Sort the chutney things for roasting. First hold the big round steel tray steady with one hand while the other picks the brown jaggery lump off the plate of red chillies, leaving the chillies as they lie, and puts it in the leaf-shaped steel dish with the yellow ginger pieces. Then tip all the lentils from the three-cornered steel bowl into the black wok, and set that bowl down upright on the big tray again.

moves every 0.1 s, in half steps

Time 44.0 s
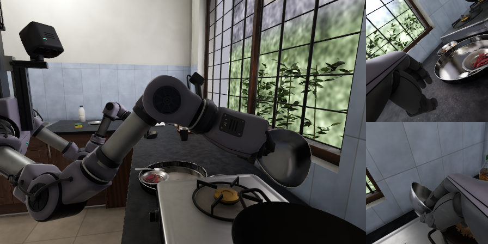C511 R537532354547566559583490445000t513539624i521552626m505551625r488543555l472540551e434559350 L444575528535593487413538533029t515475624i522431625m505431625r487431621l467430610e367600511

R486502547462492500500
R488502548464494499500t507538479i498476489m500484490
R487502550464492499500
R486504549463492501500
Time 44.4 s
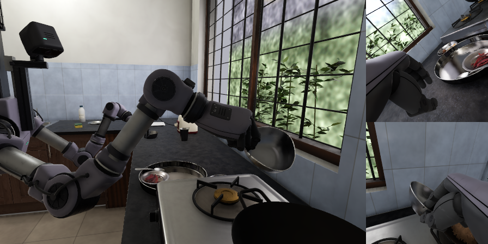C511 R534534364544580540586475455000t513539624i521551626m505551625r488543555l472540551e437563358 L444575528535593487413538533029t515475624i522431625m505431625r487431621l467430610e367600511

R485504551464492499500
R482508560465488497500
R479512570468484497500
R476518580472478497500
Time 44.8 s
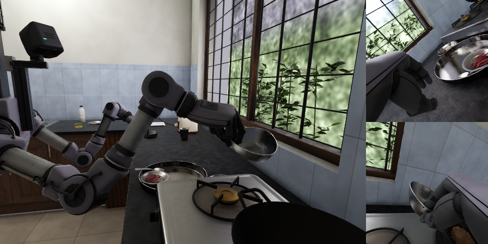C511 R530536377544587523588463471000t513538624i521551626m505551625r488543555l472540551e439568368 L444575528535593487413538533029t515475624i522431625m505431625r487431621l467430610e367600511

R470524591476472494500
R466526595483468493500
R466528595489466494500
R467532596494464494500
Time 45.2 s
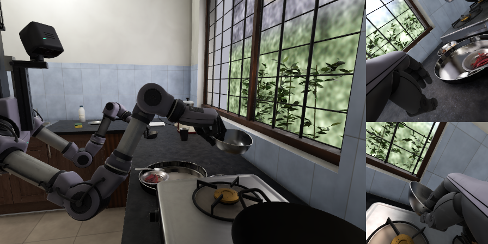C511 R522542398543588522590456498000t513538624i521551626m505551625r488543555l472540551e437577376 L444575528535593487413538533029t515475624i522431625m505431625r487431621l467430610e367600511

R468532594496466495500
R467532593497466494500
R465534597497466494500
R466536595496468495500
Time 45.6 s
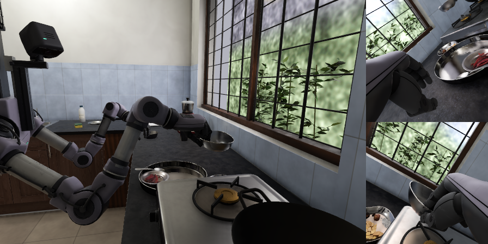C511 R515549419540587529585453522000t513538624i521551626m505552625r488543555l472540551e433586383 L444575528535593487413538533029t515475624i522431625m505431625r487431621l467430610e367600511

R466538595496468495500
R466538595496468495500
R467538593496470495500
R466540595496470495500
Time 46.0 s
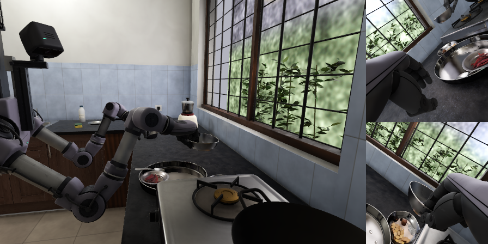C511 R507558440536586535576451542000t513538624i521551626m505552625r488543555l472540551e428594396 L444575528535593487413538533029t515475624i522431625m505431625r487431621l467430610e367600511

R465540592495472493500
R465542592495474493500
R466544591496472495500
R469548590496472495500
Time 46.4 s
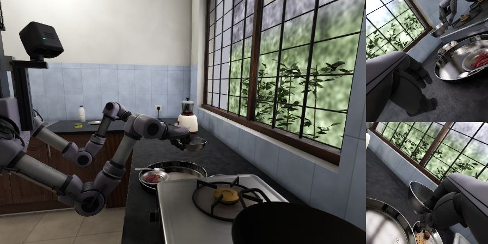C511 R499567461533586538563450559000t512538624i521551626m505552625r488543555l472540551e420599411 L444575528535593487413538533029t515475624i522431625m505431625r487431621l467430610e367600511

R471554584496472495500
R473566576496470495500
R477578565497470496500t508539479i498479490
R485590551499470497500
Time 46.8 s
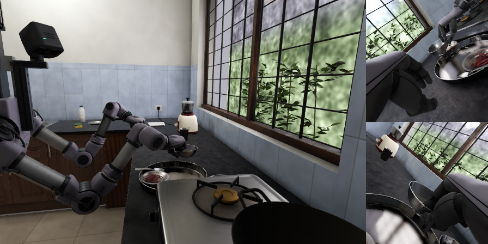C511 R494583477527587542546450573000t512538624i521551626m505552625r488543555l472540551e412603419 L444575528535593487413538533029t515475624i522431625m505431625r487431621l467430610e367600511

R492594537500474500500
R496584520500480500500
R499572511500486500500
R501550503
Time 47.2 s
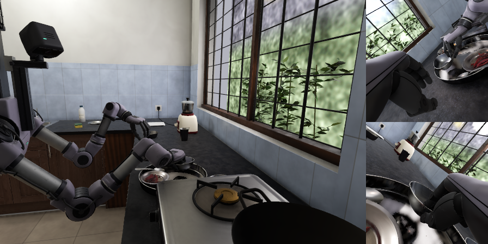C511 R493600482521587545536450579000t512538624i521551626m505552625r488543555l472540551e409607416 L444575528535593487413538533029t515475624i522431625m505431625r487431621l467430610e367600511

R500534500
R500520500
R500516500
R500510500
